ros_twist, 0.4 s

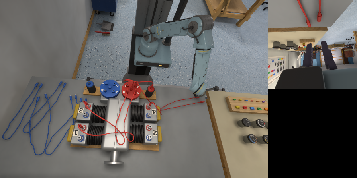R 502 373 115, -12 62 -78, -96 -27 -6, 21. Base. Camera 901 -174 883, -47 7 -88, -4 99 10

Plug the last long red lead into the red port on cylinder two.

twist: {linear: {x: 0.030, y: 0.107, z: -0.137}, angular: {x: 0.09, y: 0.14, z: -0.14}}
gripper: {position: 0.021}
cmd_vel: {linear: {x: 0.000, y: 0.000}, angular: {z: 0.000}}
